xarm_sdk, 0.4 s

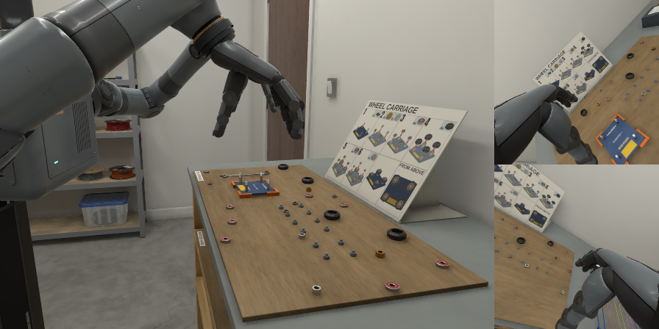R 504 -182 1162, 1 0 -100, 100 0 1, 96, tips 17 -13 122, 29 106 124, 6 107 125, -18 107 121. L 504 324 1154, 1 0 -100, -100 0 -1, 96, tips 17 13 122, 29 -106 123, 6 -107 125, -18 -107 121. Base. Camera 495 -761 1243, -1 97 -23, 100 1 0
right.set_servo_cartesian([504.5, -182.1, 1161.9, 179.5, -0.2, 90.0])
right.set_gripper_position(850)
right.move_thumb(16.8, -12.7, 121.9)
right.move_index(29.1, 105.9, 123.5)
right.move_middle(5.6, 107.0, 124.6)
right.move_ring(-18.0, 106.8, 121.1)
left.set_servo_cartesian([503.6, 324.1, 1153.7, -179.6, 0.2, -89.9])
left.set_gripper_position(850)
left.move_thumb(16.9, 12.6, 122.0)
left.move_index(29.1, -105.9, 123.5)
left.move_middle(5.6, -106.9, 124.6)
left.move_ring(-18.0, -107.0, 121.0)
base.move(0.0, 0.0, 0.0)

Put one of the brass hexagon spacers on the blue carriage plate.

right.set_servo_cartesian([512.6, -178.1, 1158.7, 180.0, 0.0, 90.0])
left.set_servo_cartesian([510.0, 328.3, 1149.4, -180.0, 0.0, -89.9])
base.move(77.3, 6.7, 10.1)
